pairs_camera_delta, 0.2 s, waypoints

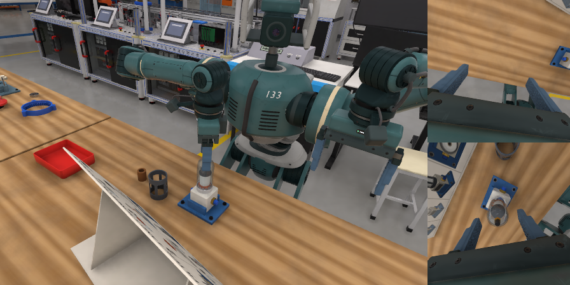R -21 37 692, -6 85 52, -7 -52 85, 69. L 259 64 534, -6 85 52, -83 -33 46, 110. Base. Camera 560, 6 -85 -52

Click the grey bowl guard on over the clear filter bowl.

R: position x=-63 y=-41 z=-2 rotation rx=+1.1 ry=-17.1 rz=-10.5 grip=+4 | L: position x=+0 y=+0 z=+0 | base forward=+0 left=+0 turn_left=+0.0
